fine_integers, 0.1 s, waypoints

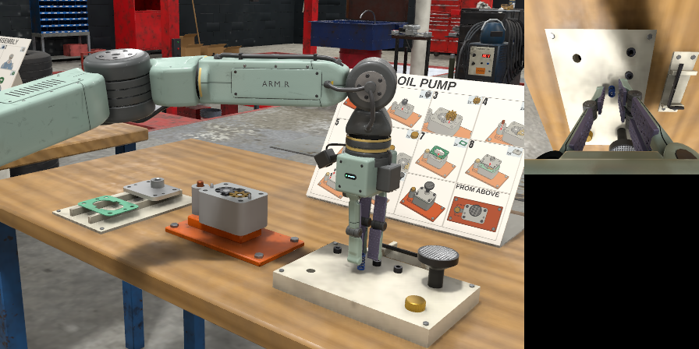R 830 6 59, 0 0 -100, 90 43 -1, 22. Base. Camera 334 -716 420, 40 87 -28, 91 -41 1
83006,632,5877,-16827,-26513,100,2187,0,0,0

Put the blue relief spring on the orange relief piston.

83009,647,5891,-16802,-26481,85,590,32,37,-1
